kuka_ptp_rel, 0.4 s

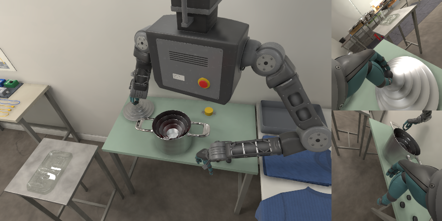R joints -17 48 -105 115 -53 -57 58, -142 -95 151, -7 -15 -99, 46 87 -17, 79, tips 15 0 124, 21 93 125, 4 94 126, -12 94 122. L joints -9 17 30 74 -1 -106 146, 183 567 97, 0 0 -100, 100 0 0, 23, tips 14 -27 124, 23 -65 125, 6 -66 125, -10 -43 56. Torso joints 622. Base. Camera -692 -292 1171, 58 40 -71, 47 -87 -11

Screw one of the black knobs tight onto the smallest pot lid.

R: GRIP(78.6)
L: PTP_REL {A1 0.95, A2 0.49, A3 -0.12, A4 -2.61, A5 -0.12, A6 1.57, A7 -0.13}
L: GRIP(8.9)
